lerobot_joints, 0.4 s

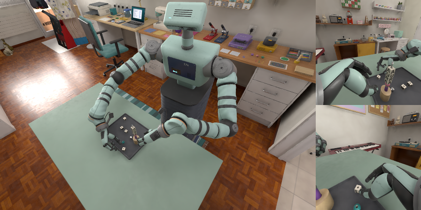R joints 74 37 -54 54 129 -54 14, 669 -65 42, -27 66 -70, 92 39 0, 11, tips 13 22 105, 13 56 105, 5 36 62. L joints 54 37 -25 103 76 -74 80, 586 46 127, -6 -70 -71, -100 9 0, 30, tips 13 -18 104, 18 -61 105, 4 -60 105. Torso joints 177. Base. Camera 819 331 718, -55 -42 -73, -57 82 -5
{"right_j1.pos": 73.7, "right_j2.pos": 37.5, "right_j3.pos": -54.3, "right_j4.pos": 54.0, "right_j5.pos": 129.2, "right_j6.pos": -53.6, "right_j7.pos": 13.6, "right_grip.pos": 14, "right_thumb_x.pos": 12.7, "right_thumb_y.pos": 22.1, "right_thumb_z.pos": 104.5, "right_index_x.pos": 13.3, "right_index_y.pos": 56.1, "right_index_z.pos": 105.0, "right_middle_x.pos": 5.0, "right_middle_y.pos": 36.3, "right_middle_z.pos": 62.5, "left_j1.pos": 54.2, "left_j2.pos": 36.8, "left_j3.pos": -24.8, "left_j4.pos": 102.6, "left_j5.pos": 76.4, "left_j6.pos": -74.1, "left_j7.pos": 80.0, "left_grip.pos": 37, "left_thumb_x.pos": 13.0, "left_thumb_y.pos": -18.4, "left_thumb_z.pos": 103.9, "left_index_x.pos": 17.7, "left_index_y.pos": -60.6, "left_index_z.pos": 104.9, "left_middle_x.pos": 3.5, "left_middle_y.pos": -60.4, "left_middle_z.pos": 104.9, "t1.pos": 177.5, "forward.pos": 0.0, "left.pos": 0.0, "turn_left.pos": 0.0}

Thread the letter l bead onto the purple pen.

{"right_j1.pos": 72.3, "right_j2.pos": 35.7, "right_j3.pos": -55.2, "right_j4.pos": 55.2, "right_j5.pos": 126.6, "right_j6.pos": -50.1, "right_j7.pos": 13.7, "right_grip.pos": 11, "right_thumb_x.pos": 12.7, "right_thumb_y.pos": 26.1, "right_thumb_z.pos": 104.5, "right_index_x.pos": 12.3, "right_index_y.pos": 55.1, "right_index_z.pos": 105.0, "right_middle_x.pos": 4.9, "right_middle_y.pos": 36.3, "right_middle_z.pos": 62.5, "left_j1.pos": 54.3, "left_j2.pos": 36.8, "left_j3.pos": -24.8, "left_j4.pos": 102.6, "left_j5.pos": 76.4, "left_j6.pos": -74.1, "left_j7.pos": 80.0, "left_grip.pos": 37, "left_thumb_x.pos": 13.1, "left_thumb_y.pos": -18.2, "left_thumb_z.pos": 104.0, "left_index_x.pos": 17.7, "left_index_y.pos": -60.7, "left_index_z.pos": 104.9, "left_middle_x.pos": 3.5, "left_middle_y.pos": -60.5, "left_middle_z.pos": 104.9, "t1.pos": 177.5, "forward.pos": 0.0, "left.pos": 0.1, "turn_left.pos": 0.0}
